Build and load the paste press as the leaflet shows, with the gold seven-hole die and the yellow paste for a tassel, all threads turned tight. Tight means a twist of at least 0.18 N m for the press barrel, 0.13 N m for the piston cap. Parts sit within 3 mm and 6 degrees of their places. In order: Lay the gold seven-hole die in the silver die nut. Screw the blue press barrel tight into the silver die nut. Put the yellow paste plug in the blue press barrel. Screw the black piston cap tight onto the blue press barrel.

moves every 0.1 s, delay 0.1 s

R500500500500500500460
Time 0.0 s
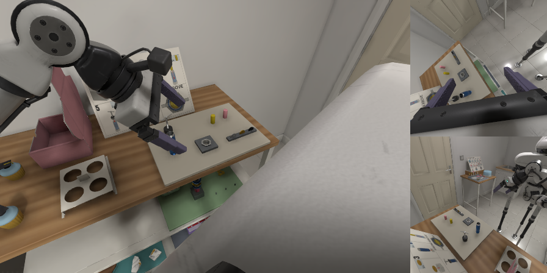C543 R489562321555580524509524403110e401566257

R505505505500497501460
R513513514499492502460
R522521523498485504500
R529527531498478505460
R534530534499471506460
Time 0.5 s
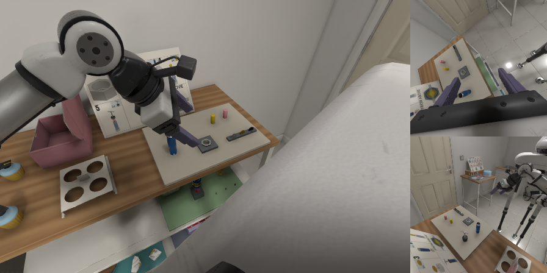C543 R497570330545583532527522406072e404556262

R535531535501467505465e528450530
R534529535503464503500e532466545
R533526534506463502500e537481558
R532524533509463500500e543492564
R532522531511464498500e548504567
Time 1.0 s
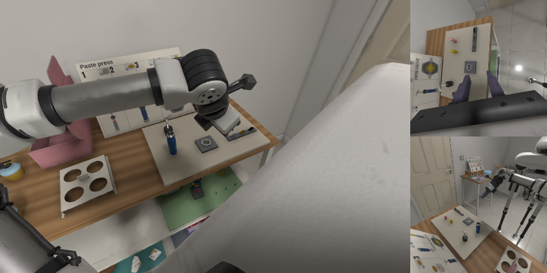C543 R514585348512582555575529441037e422540286

R532520530514465496500e553517568
R532520531517466495500e560517562
R533521531520468493500e566509551
R534521532522469492500e569507543
R534523533523471491500e572510536
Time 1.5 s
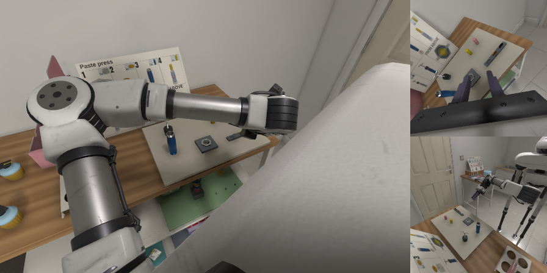C543 R529595362483566574596529496037e446546311

R533526535525474490500e572517530
R528530536525479490500
R520534535522483491500e554526517
R510533529516488493500e539517509
R502526521511494496500e523509504
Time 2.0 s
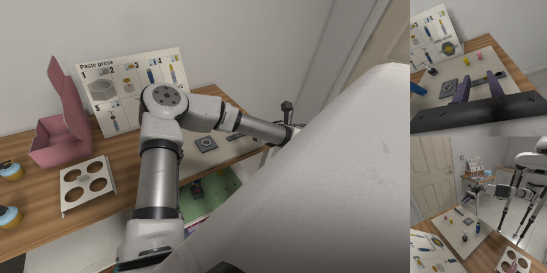C543 R543611380459539583591505542037e480555325

R497518513505498498500e511503501
R496511508502499499500e506496499
R498506504
hold
hold
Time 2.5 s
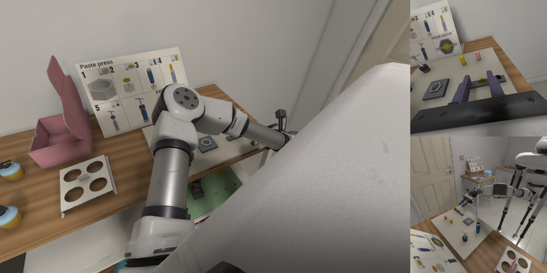C543 R542617385457534584589500545037e487556326

hold
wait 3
R496505507
R493511514
R491515518499499500500
R493516516
